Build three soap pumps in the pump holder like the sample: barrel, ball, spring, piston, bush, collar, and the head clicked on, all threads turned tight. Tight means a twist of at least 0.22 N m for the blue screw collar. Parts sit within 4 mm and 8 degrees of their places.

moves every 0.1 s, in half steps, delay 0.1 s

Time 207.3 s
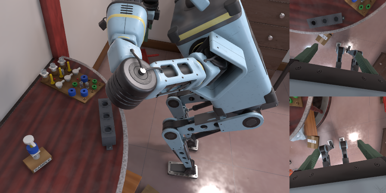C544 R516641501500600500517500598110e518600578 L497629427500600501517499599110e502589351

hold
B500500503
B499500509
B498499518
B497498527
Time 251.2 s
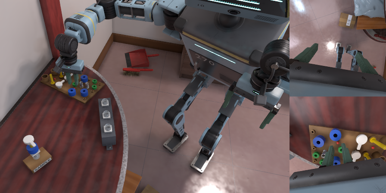C544 R432687455500600500401500513022e466620523 L589629368499600501422499563110e658589336

R498534501
R501538502
R500530500
R500520500
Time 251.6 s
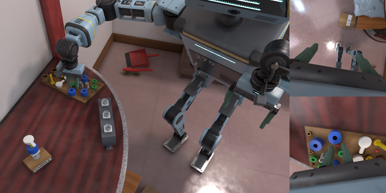C544 R432693455500600500401500513022e466622522 L589629368499600500422499563110e658589336

R500510500
hold
hold
R500500500500500500486
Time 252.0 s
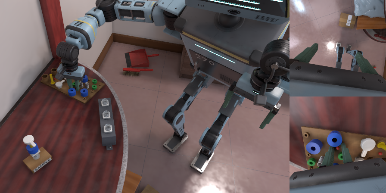C544 R432697455500600500401500513022e466623522 L589629368499600500422499563110e658589336

hold
hold
hold
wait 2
R500484500
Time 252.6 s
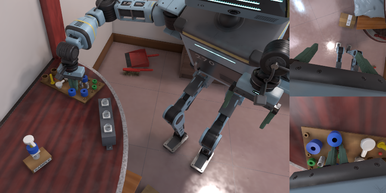C544 R432697455500600500401500513009e466623522 L589629368499600500422499563110e658589336

R500464500
R501434497
R509414490e498470505
R532420466e494478490
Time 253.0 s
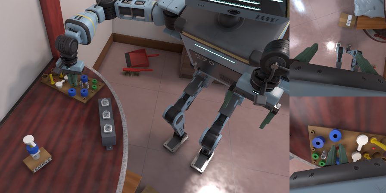C544 R432689455500600500401500513009e466621523 L589629368500600500422499563110e658589336

R556440439
R572470422
R578494415
R581502412
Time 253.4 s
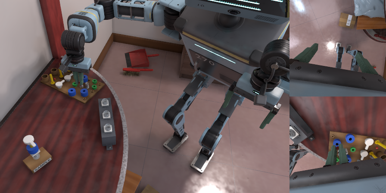C544 R445675441500600500401500513009e464619517 L589629368500600500422499563110e658589336

R581504412e487514423
R580504413e491512418
R578502415e496514413
R577502418e501514416
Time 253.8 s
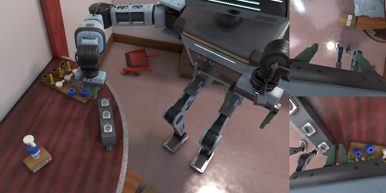C544 R463676421500600500401500513009e462623501 L589629368499600500422499563110e658589336

R569502425498500501500e505512421
R550502446
R530504467
R513508484
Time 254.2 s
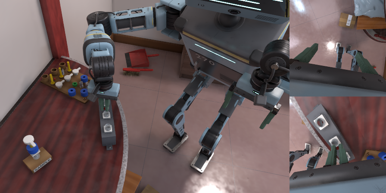C544 R476676407500600500401500513009e462625484 L589629368500600501422499563110e658589336

R505512496
hold
hold
R500500500
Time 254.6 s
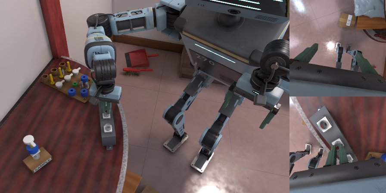C544 R477678406500600500401500513009e463626482 L589629368500600500422499563110e658589336

hold
R500502500500500500510
hold
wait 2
R498496501
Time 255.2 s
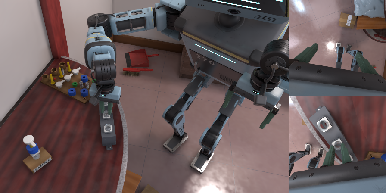C544 R477678406500600500401500513019e463627482 L589629368499600500422499563110e658589336

R498482501
R492470507500502500503
R465474531500506500500
R435486558500510500500
